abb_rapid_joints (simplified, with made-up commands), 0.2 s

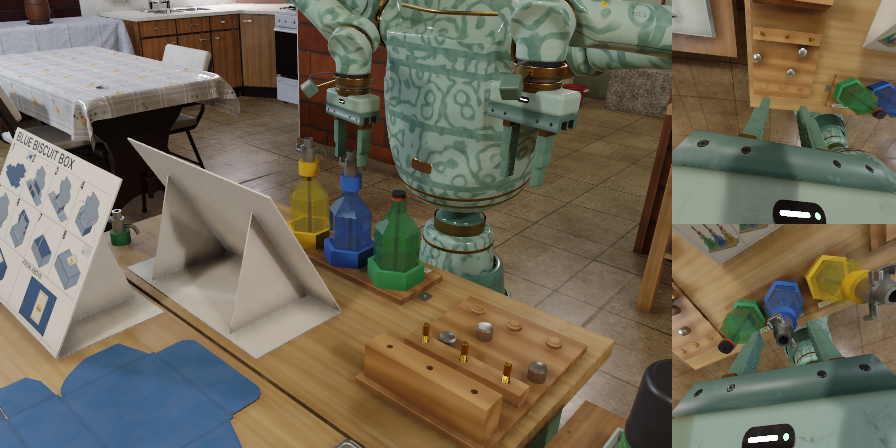R joints 125 2 -116 104 133 -73 116, 385 32 233, 1 0 -100, -9 -100 0, 62. L joints 142 81 -123 116 140 -118 73, 391 410 306, 1 -1 -100, 0 -100 1, 39. Torso joints 317. Base. Camera 1096 867 590, -57 -71 -42, -78 63 1
T_ROB_R: MoveAbsJ [124.5,2.5,-115.5,104.0,133.0,-73.2,115.6], v10, fine, tool0;
T_ROB_R: g_MoveTo 62.1;
T_ROB_L: MoveAbsJ [141.8,80.6,-123.0,115.6,140.1,-117.7,73.1], v10, fine, tool0;
T_ROB_L: g_MoveTo 38.9;
Set_torso [317.1];
Set_base [0.0,0.0,0.0];

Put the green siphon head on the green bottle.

T_ROB_R: MoveAbsJ [127.8,3.4,-113.3,103.3,138.3,-76.8,114.6], v200, fine, tool0;
T_ROB_L: MoveAbsJ [141.7,80.6,-123.0,115.6,140.0,-117.7,73.1], v10, fine, tool0;
